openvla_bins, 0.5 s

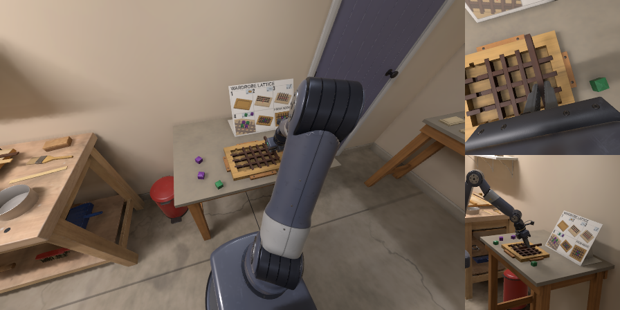R 211 -29 808, -2 33 94, 96 -26 11, 11. Base. Camera 654, 0 -68 -73

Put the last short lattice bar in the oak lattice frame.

34 146 115 133 134 123 0 128 128 128
